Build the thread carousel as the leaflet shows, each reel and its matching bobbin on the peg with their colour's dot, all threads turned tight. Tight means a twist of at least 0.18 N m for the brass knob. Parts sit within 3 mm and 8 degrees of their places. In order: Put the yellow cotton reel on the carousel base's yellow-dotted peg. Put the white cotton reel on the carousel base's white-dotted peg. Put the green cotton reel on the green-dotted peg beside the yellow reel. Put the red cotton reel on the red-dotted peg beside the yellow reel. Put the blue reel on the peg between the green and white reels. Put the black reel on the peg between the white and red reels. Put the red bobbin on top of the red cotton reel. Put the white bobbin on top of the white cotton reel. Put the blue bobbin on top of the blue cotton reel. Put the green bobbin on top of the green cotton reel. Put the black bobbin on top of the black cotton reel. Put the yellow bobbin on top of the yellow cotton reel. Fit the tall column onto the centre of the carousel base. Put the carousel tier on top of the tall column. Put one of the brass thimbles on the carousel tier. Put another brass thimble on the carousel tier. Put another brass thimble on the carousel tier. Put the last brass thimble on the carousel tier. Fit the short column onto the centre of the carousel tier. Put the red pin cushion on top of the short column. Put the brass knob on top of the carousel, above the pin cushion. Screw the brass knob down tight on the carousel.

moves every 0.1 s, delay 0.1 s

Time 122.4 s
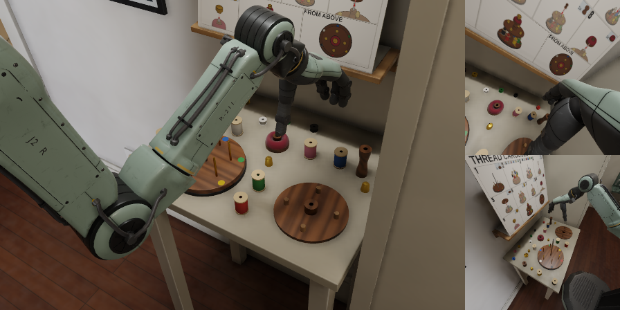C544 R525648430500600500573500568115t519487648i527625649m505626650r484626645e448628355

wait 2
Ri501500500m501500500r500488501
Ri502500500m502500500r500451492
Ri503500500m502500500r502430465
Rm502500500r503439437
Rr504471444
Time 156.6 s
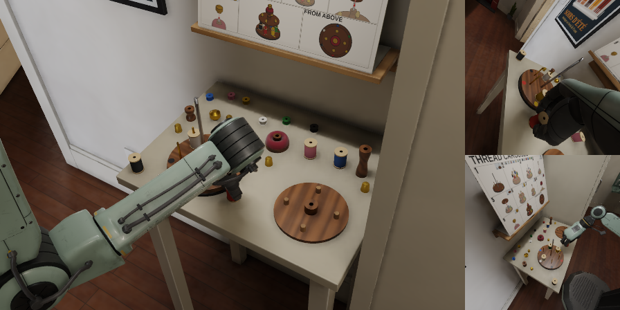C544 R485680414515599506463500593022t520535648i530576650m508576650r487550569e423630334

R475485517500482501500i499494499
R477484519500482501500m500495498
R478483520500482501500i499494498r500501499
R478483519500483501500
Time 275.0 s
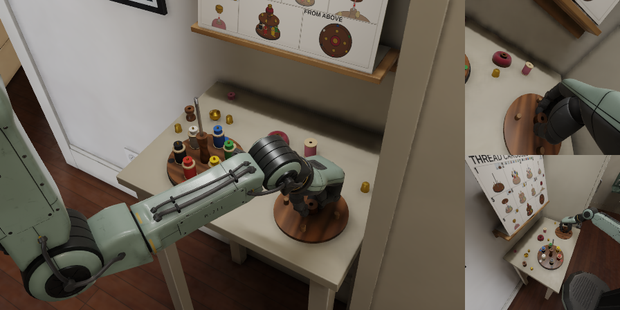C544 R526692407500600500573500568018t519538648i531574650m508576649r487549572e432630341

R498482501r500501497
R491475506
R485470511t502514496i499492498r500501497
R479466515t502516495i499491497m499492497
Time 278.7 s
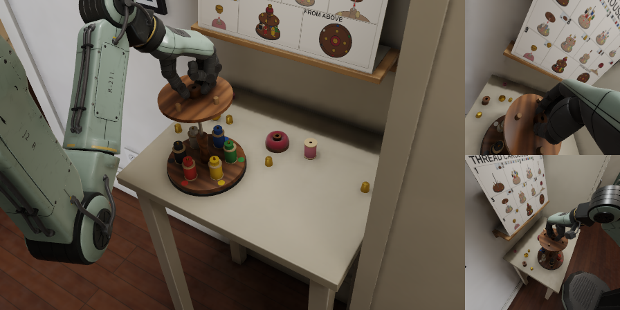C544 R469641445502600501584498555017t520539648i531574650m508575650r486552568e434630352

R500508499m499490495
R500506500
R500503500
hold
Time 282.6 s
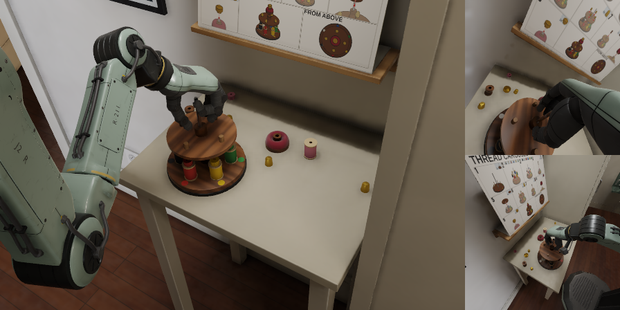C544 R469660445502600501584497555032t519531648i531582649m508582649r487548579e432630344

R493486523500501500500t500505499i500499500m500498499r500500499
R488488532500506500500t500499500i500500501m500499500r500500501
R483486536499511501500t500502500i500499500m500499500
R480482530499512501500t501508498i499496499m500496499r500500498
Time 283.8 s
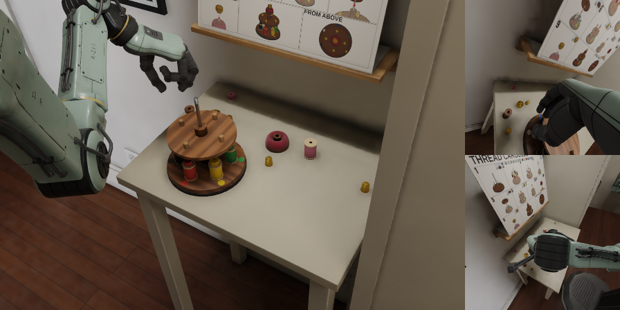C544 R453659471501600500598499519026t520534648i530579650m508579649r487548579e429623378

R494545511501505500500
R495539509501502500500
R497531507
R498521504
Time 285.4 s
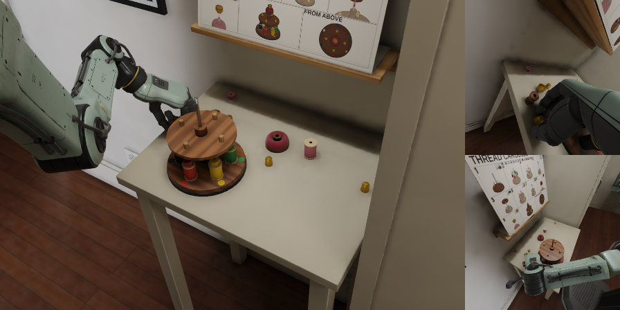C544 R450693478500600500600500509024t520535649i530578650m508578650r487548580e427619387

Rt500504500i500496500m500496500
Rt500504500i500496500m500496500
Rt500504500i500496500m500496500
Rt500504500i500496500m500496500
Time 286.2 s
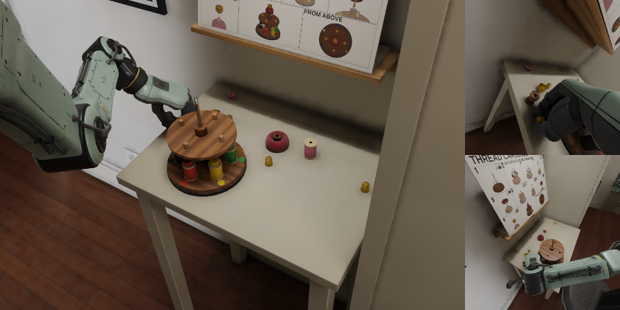C544 R450694478500600500600500509011t519540649i531570650m508570650r487548580e428619387

Rm500496498
R500499500t501510497i499495499m499495498r500500496
R499491500r500500497
R498483498t501508498r500500497
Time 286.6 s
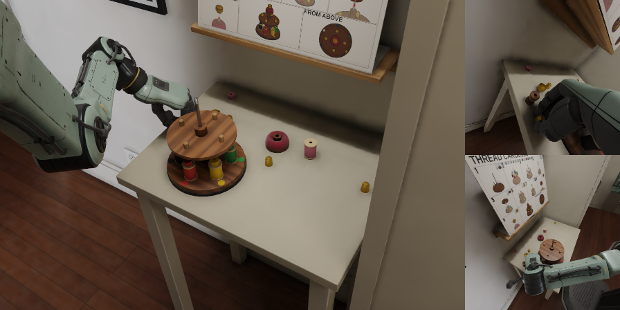C544 R450693478500600500600500509008t520544648i531571650m508571650r487548575e428619387

R492475493m500495498r500501497
R486470488
R481469480i499495498r500501497
R479470472
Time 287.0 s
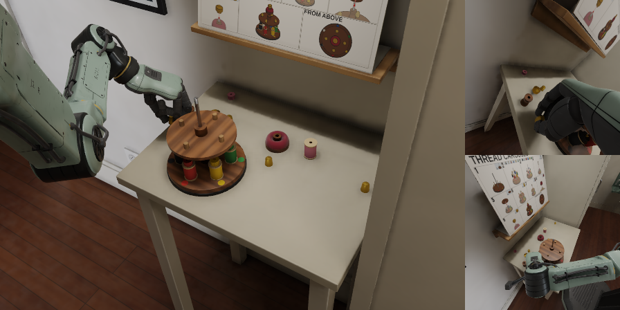C544 R447683475500600501600500509008t520543648i531570650m508570650r487549572e427621382

R483473465t501509497r500501497
R488477460
R497480456
R506483456r500501499
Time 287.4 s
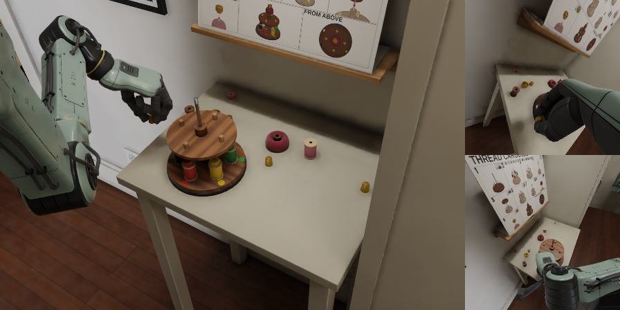C544 R439671461500600501600500509008t520543648i531570650m508570650r487550568e426626369

R516484459
R525485463
R533486469
R538486476
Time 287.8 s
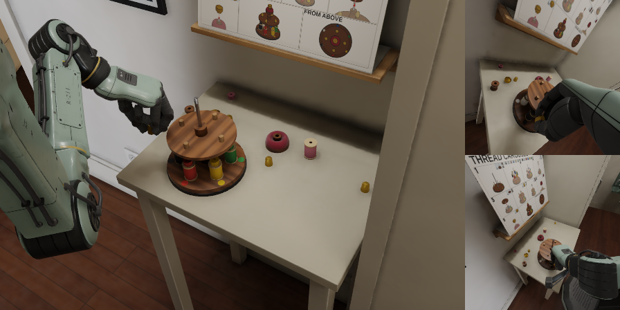C544 R444663442500600501600500509008t520543648i531570650m508570650r487551568e429629353

R536489484
R531493490
R521500496
R511504501
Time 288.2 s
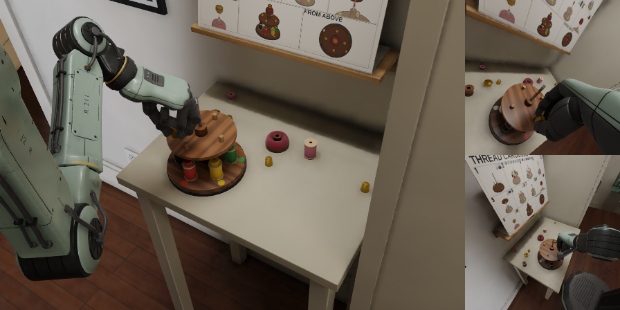C544 R459658434499600500600501509008t520543648i531570650m508570650r487551568e432630346

R504505502
R501504501
hold
hold
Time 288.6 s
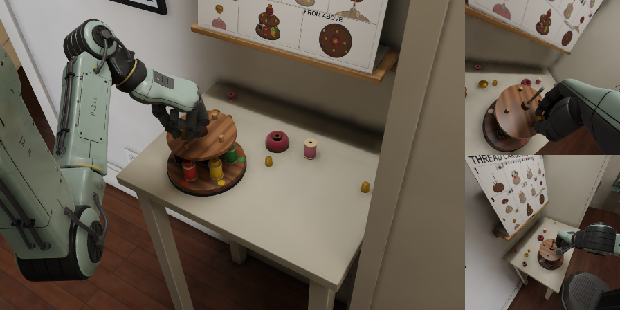C544 R462660434500600500600500509008t520543648i531570650m508570650r487551568e432630345

hold
R499504500
R499508499
R499508499
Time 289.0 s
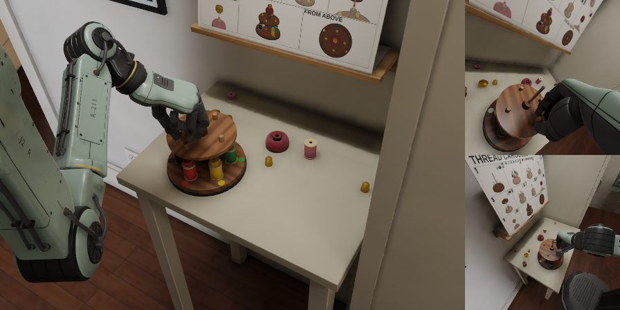C544 R462661434500600500600500509008t520543648i531570650m508570650r487551568e432630345

R500506500
R500505500
R500505500
hold
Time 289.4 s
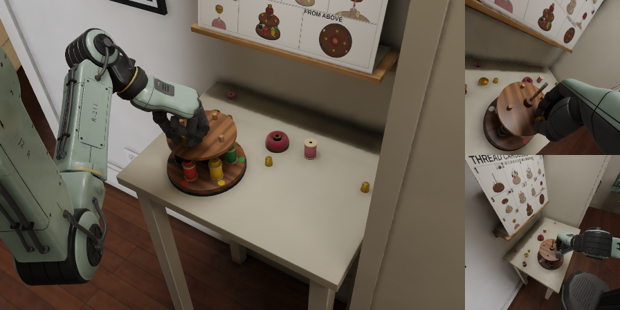C544 R462664434500600500600500509008t520543648i531570650m508570650r487551568e432630344

hold
hold
R500503500
R500506500
R500505500
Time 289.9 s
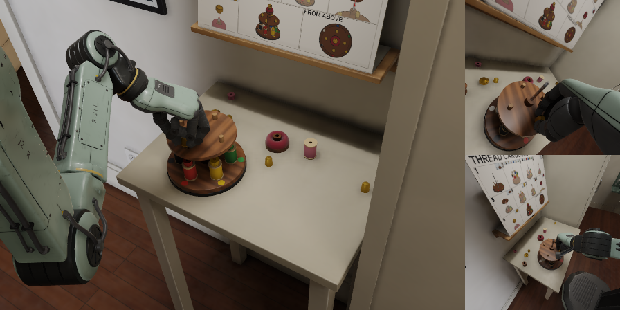C544 R462665434500600500600500509008t520543648i531570650m508570650r487551568e432630344

R500503500t500507499i499496499m500496499
R500502500t500502500i500499500m500499500
R500502499t500500499i500501500m500501500
Rt500500499
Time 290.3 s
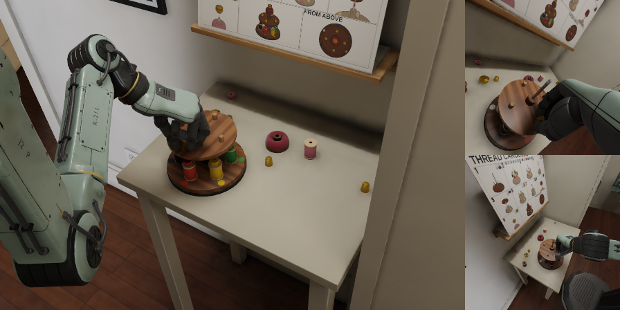C544 R462667434500600500600500509009t520542649i531570650m508570650r487551568e432630343

Rt500499500i500501500m500501500
Rt500499500i500501500m500501500
Rt500497500i500503500m500503500
Rt500496500i500504500m500504500
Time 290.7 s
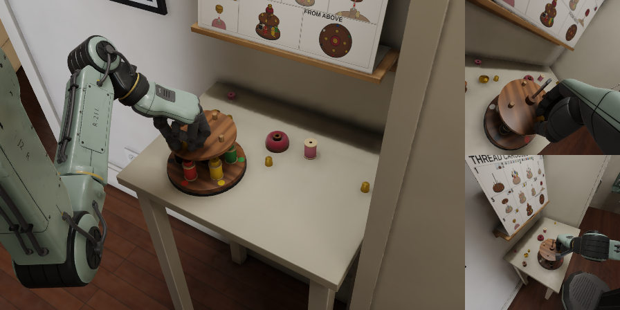C544 R462667434500600500600500509012t519540648i531572650m508572650r487551568e432630343

Rm500504500r500499502
Ri500502500r500498506
Rr500499506
R500499501t500499500m500501500r500499507
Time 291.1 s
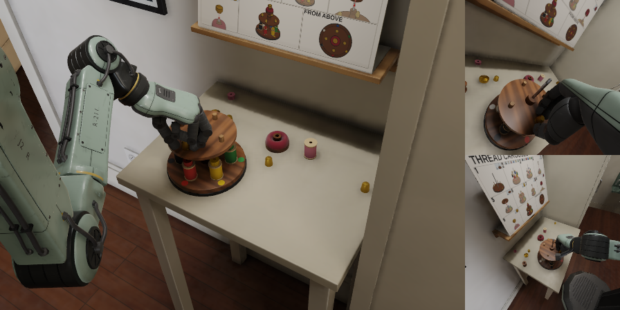C544 R462667434500600500600500509020t519537648i531576650m508576650r487550570e432630343

R500491500r500499506
R500484500t500498500i500502500m500502500r500499505
R503483502t500497500i500503500m500503500
R508485504r500500502
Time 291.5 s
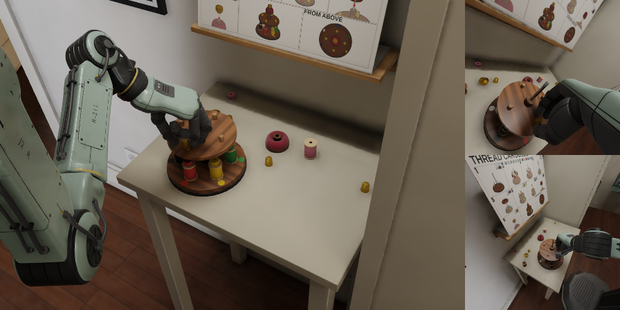C544 R462663434500600500600500509022t519536648i531576650m508577650r487549578e432630344

R519489505
R531493506500499500500
R542498506500496500500
R548501508500493500500
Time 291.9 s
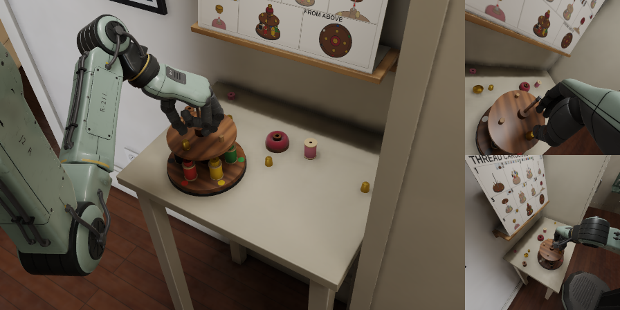C544 R470658436500600500600500510027t519533648i531579650m508579650r487549580e432630348

R549504512500491499500
R546507516501490499500
R539510522501490499500
R530513528501490499500
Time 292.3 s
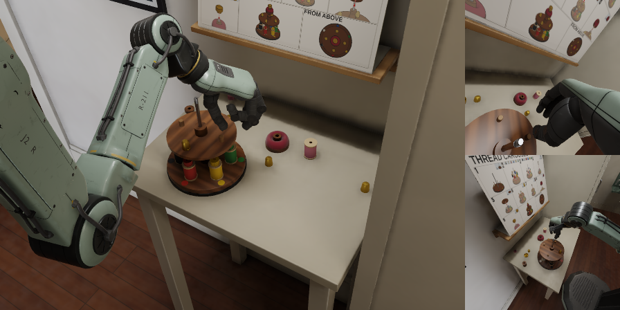C544 R491660440499600500597501522027t519533648i531579650m508580650r487549580e436629352

R516517535501490499500
R503520541501490499500
R491521543501490499500
R482521542501490499500
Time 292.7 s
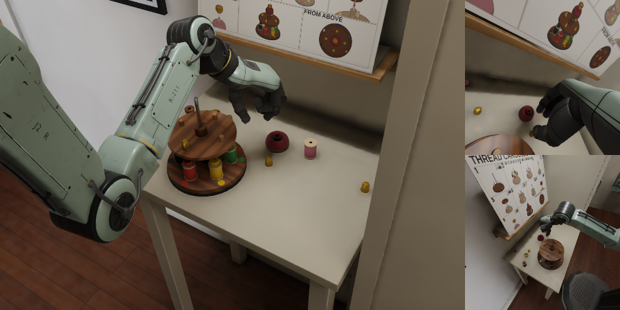C544 R500667455499600499593501537027t519533648i531579650m508580650r487549580e441627362

R475521540501489499500
R472521538501489499500
R472521534501490500500
R473520530501492501500
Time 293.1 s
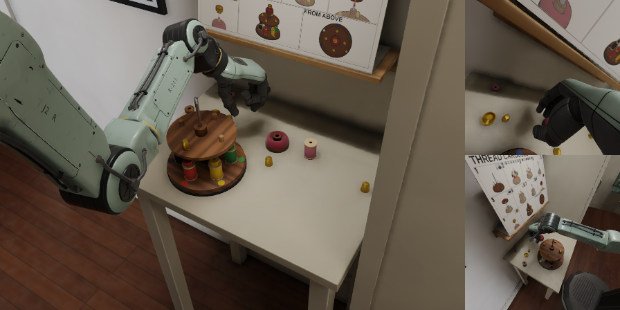C544 R492677473500600499586500551027t519533648i531579650m508580650r487549580e442625372

R479518522
R486515514502498500500
R492509506
R497502502501500500500
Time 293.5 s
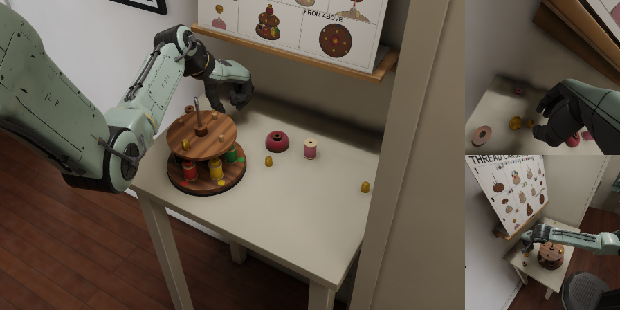C544 R483685483500600499582500558027t519533648i531579650m508580650r487549580e441622378

R499500500
hold
hold
hold
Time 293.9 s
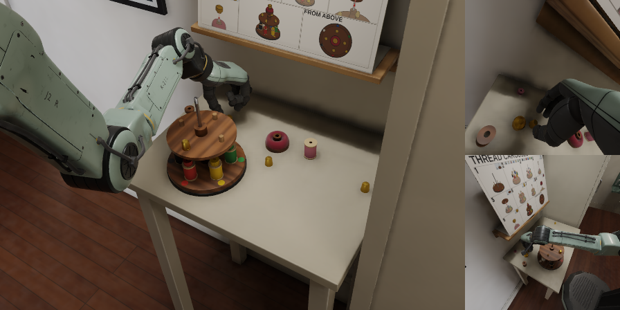C544 R483685483500600500582500558027t519533648i531579650m508580650r487549580e441622379

R500508500
R500516500
R500517500
R500514500t500502500i500498500m500498500
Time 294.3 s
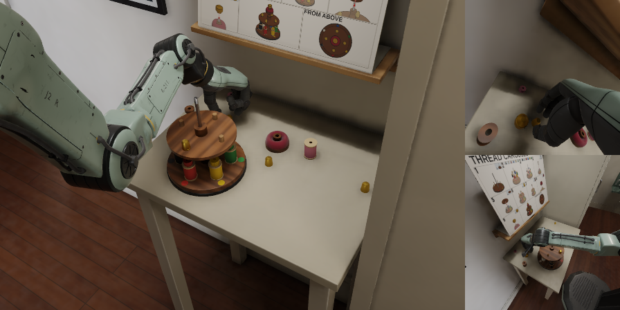C544 R482690483500600500582500558027t519533648i531579650m508580650r487549580e441622379

R500509500t500505500i500495500m500495500
R500505500m500495500
Rt500504500i500495500m500495500
Rt500503500i500495500m500495500
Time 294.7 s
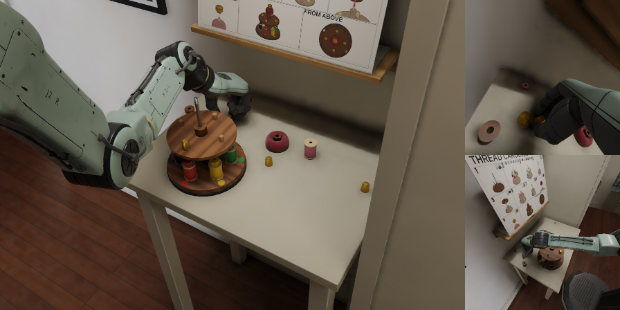C544 R483694484500600500582500558018t519538648i531575650m508575650r487549580e441622380

Rt500503500i500495500m500495500
Rt500503500i500495500m500494500
Rt500504500i500495500m500494500
Rt500499500i500494500m500500499
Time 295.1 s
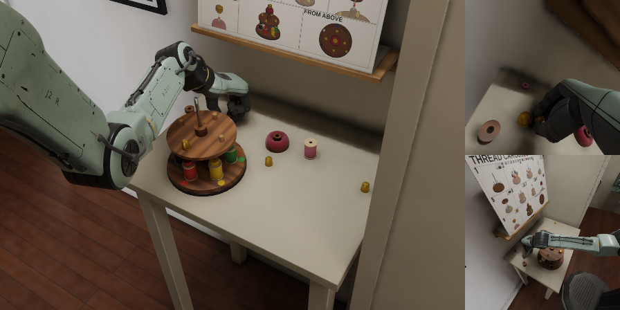C544 R483694484500600500582500558010t519540649i531569650m508570651r487549580e441622380

Rt500504499i499499499m500498498r500500499
Rt501508498i499498499m500497498r500500497
Rt501511497i499499498r500500496
Rt501508498
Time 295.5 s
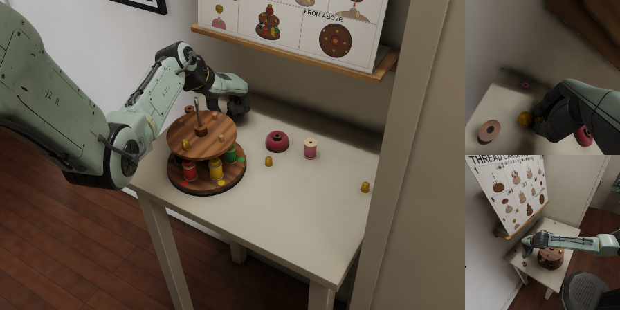C544 R483694483500600500582500558009t519540649i531568650m508569650r487549578e441622380

R500499500t501506498i499497499r500500497
R500493500r500500497
R502485498r500500497
R507480492r500501497
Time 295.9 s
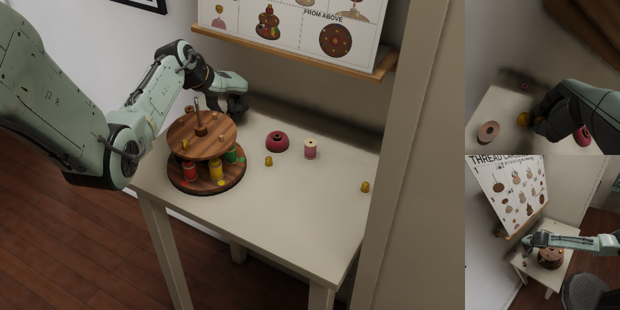C544 R483691483500600500582500558009t520541648i530569650m508569650r487549574e441622379

R513478485t500507498r500501497
R520477477i500496498m500496498r500501497
R524475471t500508498r500501497
R525475468t500509497i499495498m500495498r500501497
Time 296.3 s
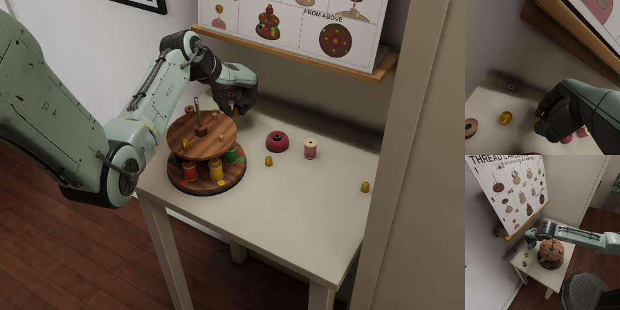C544 R489681475500600501582499558009t520541648i531568650m508569650r487550570e441624373

R524476466r500501498
R519477464i499496499r500501498
R513477463
R502480466
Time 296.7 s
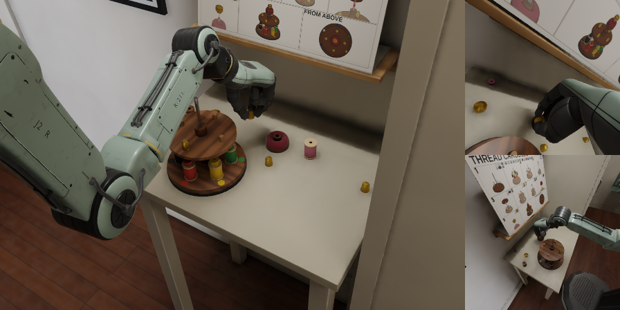C544 R498670460500600501582499558008t520541648i531568650m509569650r487551567e441628362

R490482469
R478483470
R471483471
R471486475
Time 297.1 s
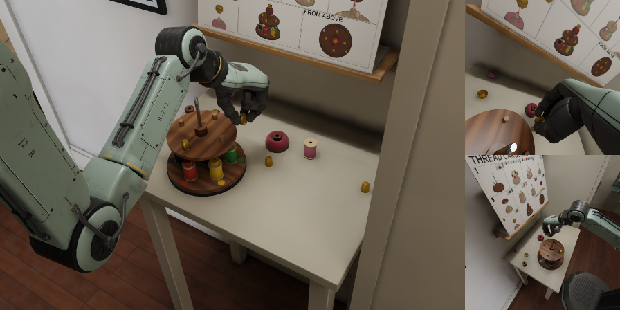C544 R491662446500600501582499558008t520541648i531568650m509569650r487551567e436630350

R475490481
R484497488
R491504494
R496506498
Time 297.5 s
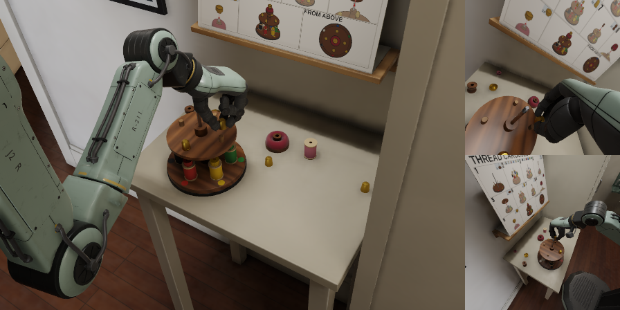C544 R482658438501600501582499558008t520541648i531568650m509569650r487551567e432630341

R499505499
R500503500
hold
hold
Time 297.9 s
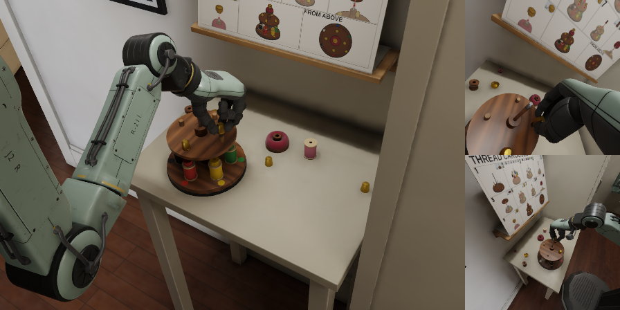C544 R482660438500600500582500558008t520541648i531568650m509569650r487551567e431630340

R500503500
R499507500
R499507499
R500505499
R501505500
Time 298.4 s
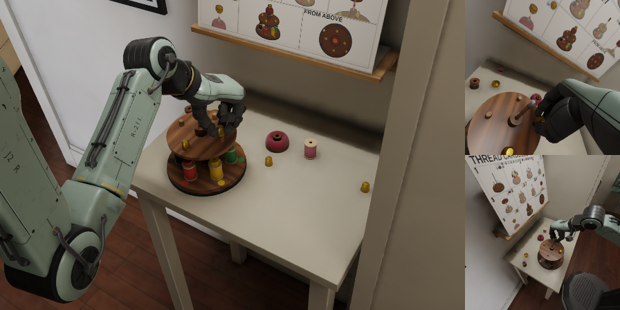C544 R481663438500600500582500558008t520541648i531568650m509569650r487551567e431630339

R500505501
hold
R500500500
hold
